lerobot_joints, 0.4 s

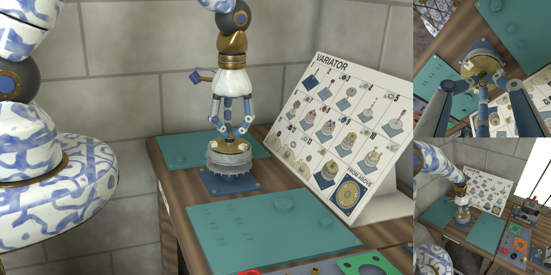R joints -11 26 -4 110 3 44 -12, 489 57 932, 0 0 -100, 96 29 0, 13, tips 0 -14 146, 14 5 146, -11 9 146. Torso joints 544. Base. Camera 205 -702 1265, 26 88 -40, 96 -29 0
{"j1.pos": -10.7, "j2.pos": 26.3, "j3.pos": -3.9, "j4.pos": 109.7, "j5.pos": 2.6, "j6.pos": 44.1, "j7.pos": -11.7, "grip.pos": 9, "thumb_x.pos": 0.0, "thumb_y.pos": -14.3, "thumb_z.pos": 146.1, "index_x.pos": 14.5, "index_y.pos": 5.1, "index_z.pos": 146.0, "middle_x.pos": -10.6, "middle_y.pos": 9.4, "middle_z.pos": 146.0, "t1.pos": 544.2, "forward.pos": 0.0, "left.pos": 0.0, "turn_left.pos": 0.0}

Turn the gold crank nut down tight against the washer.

{"j1.pos": -12.5, "j2.pos": 26.5, "j3.pos": -6.1, "j4.pos": 109.3, "j5.pos": 4.3, "j6.pos": 44.7, "j7.pos": -2.2, "grip.pos": 9, "thumb_x.pos": 0.0, "thumb_y.pos": 7.4, "thumb_z.pos": 133.6, "index_x.pos": -17.5, "index_y.pos": -2.9, "index_z.pos": 125.0, "middle_x.pos": 10.4, "middle_y.pos": -14.6, "middle_z.pos": 126.0, "t1.pos": 544.3, "forward.pos": -0.1, "left.pos": 0.0, "turn_left.pos": 0.0}
